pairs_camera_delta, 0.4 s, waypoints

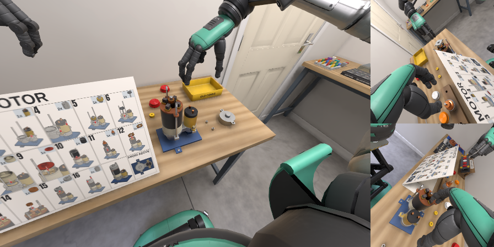R 50 -136 358, -5 67 74, -92 26 -29, 90, tips 15 -6 124, 24 99 125, 6 99 125, -10 40 66, -21 39 60. L -325 -138 228, -6 66 75, -91 26 -31, 36, tips 15 -21 124, 24 -73 125, 6 -72 125, -10 -40 66, -22 -39 59. Base. Camera 422, 5 -67 -74

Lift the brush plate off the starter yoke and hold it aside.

R: position x=-81 y=+31 z=-18 rotation rx=+0.5 ry=+0.1 rz=+0.0 grip=-1 thumb thumb_x=+0 thumb_y=+0 thumb_z=+0 middle middle_x=+0 middle_y=+1 middle_z=+0 ring ring_x=+0 ring_y=+0 ring_z=+0 little little_x=+0 little_y=+1 little_z=-1 | L: position x=+0 y=+0 z=+0 grip=+1 thumb thumb_x=+0 thumb_y=+1 thumb_z=+0 index index_x=+0 index_y=+0 index_z=+0 middle middle_x=+0 middle_y=+0 middle_z=+0 ring ring_x=+0 ring_y=+0 ring_z=+0 little little_x=+0 little_y=+0 little_z=+1 | base forward=+0 left=+0 turn_left=+0.0
